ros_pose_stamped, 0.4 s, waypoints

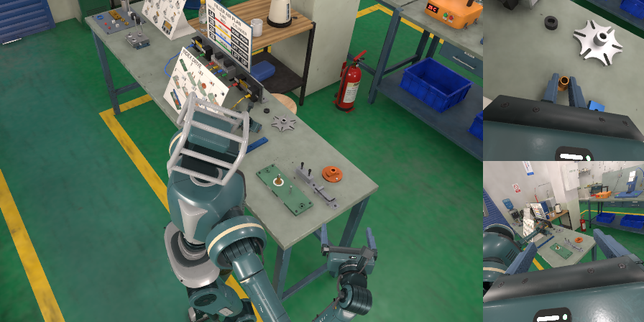R 315 -352 495, 44 89 -13, 89 -45 -1, 110. L 467 573 25, 62 34 -71, 47 -88 0, 20. Base. Camera -195 -826 1467, 26 62 -74, 93 -37 1
right_pose: {position: {x: 0.3154, y: -0.3523, z: 0.4950}, orientation: {x: -0.641, y: -0.392, z: -0.560, w: 0.349}}
right_gripper: {position: 0.1100}
left_pose: {position: {x: 0.4671, y: 0.5726, z: 0.0254}, orientation: {x: -0.896, y: -0.226, z: -0.370, w: 0.094}}
left_gripper: {position: 0.0196}
base: {forward: 0.0000, left: 0.0000, turn_left: 0.000}

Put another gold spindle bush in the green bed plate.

right_pose: {position: {x: 0.3156, y: -0.3522, z: 0.4947}, orientation: {x: -0.641, y: -0.392, z: -0.560, w: 0.349}}
left_pose: {position: {x: 0.4670, y: 0.5691, z: 0.0384}, orientation: {x: -0.897, y: -0.222, z: -0.370, w: 0.092}}
left_gripper: {position: 0.0003}
